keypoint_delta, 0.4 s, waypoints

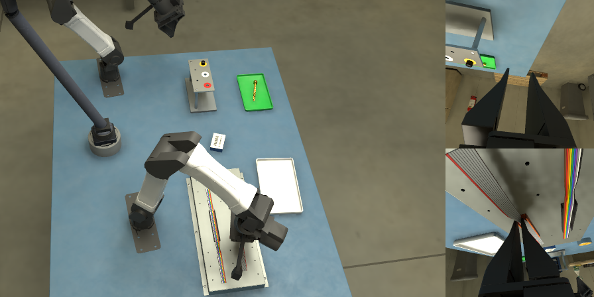R 139 1334 713, 0 87 50, -100 -1 1, 5. L -97 1223 1428, 54 84 7, -13 0 99, 28. Camera 1384, 5 79 61, 100 -7 0

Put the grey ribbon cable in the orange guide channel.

R502506494495503495504503495 L500500500500500500500500500
